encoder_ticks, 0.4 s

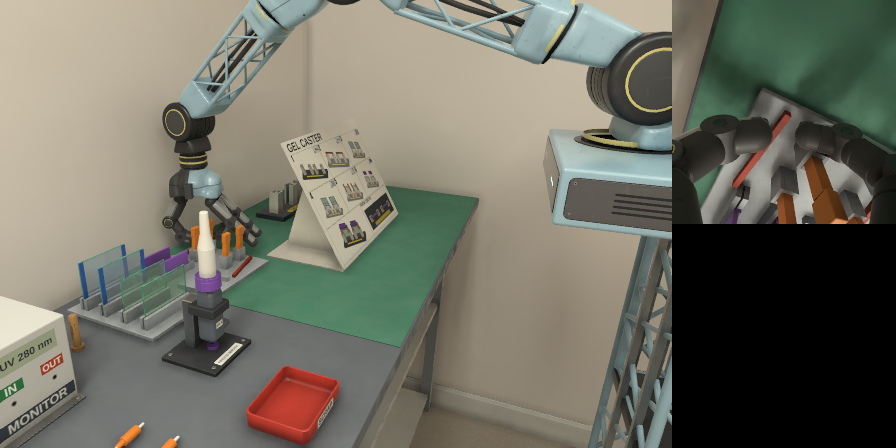R joints -9 66 -13 69 16 48 152, 882 21 25, -3 0 -100, -94 -33 3, 16, tips 0 -21 158, 30 123 158, 0 19 160, -30 123 158. Torso joints 648. Base. Camera 245 932 468, 30 -89 -34, -94 -33 3
1949,2802,1898,2833,2232,2599,3782,16,0,-21,158,30,123,158,0,19,160,-30,123,158,648,0,0,2048

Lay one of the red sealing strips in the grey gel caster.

1950,2815,1899,2828,2236,2588,3781,17,0,-21,158,30,125,158,0,19,160,-30,125,158,648,0,0,2048
